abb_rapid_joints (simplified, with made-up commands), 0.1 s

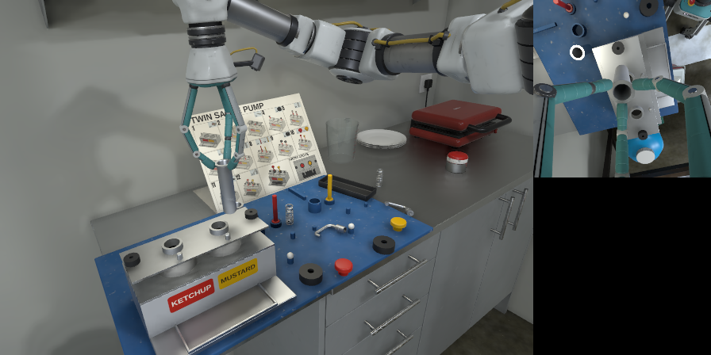R joints 68 68 -46 97 -96 114 128, 467 -391 279, -1 0 -100, 24 97 0, 29, tips 0 -21 199, 18 11 199, -18 10 199. Torso joints 498. Base. Camera 381 203 525, 1 -90 -43, -100 2 -6
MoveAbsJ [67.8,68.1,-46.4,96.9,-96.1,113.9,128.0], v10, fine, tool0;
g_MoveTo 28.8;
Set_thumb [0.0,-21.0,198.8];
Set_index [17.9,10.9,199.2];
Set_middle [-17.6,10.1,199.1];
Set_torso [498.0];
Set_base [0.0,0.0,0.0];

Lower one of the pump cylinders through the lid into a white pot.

MoveAbsJ [73.5,66.0,-54.6,94.9,-95.8,110.7,129.3], v400, fine, tool0;
g_MoveTo 14.1;
Set_thumb [0.0,-10.0,195.7];
Set_index [3.5,1.8,194.2];
Set_middle [-3.5,2.0,194.2];
Set_base [0.1,0.0,0.0];
